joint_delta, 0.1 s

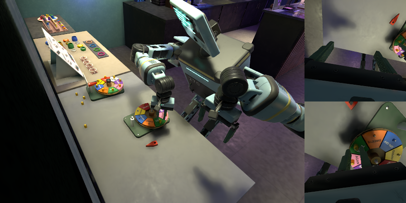R joints 133 5 -94 90 -79 87 38, 467 52 94, 0 0 -100, 72 -69 0, 24. L joints 152 59 -88 103 -68 112 -131, 457 330 265, 0 0 -100, 0 -100 0, 110. Torso joints 319. Base. Camera 898 515 740, -47 -59 -65, -81 59 5

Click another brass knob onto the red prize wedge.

R499502500501500500499500 L500498500500500500502500 B504481531
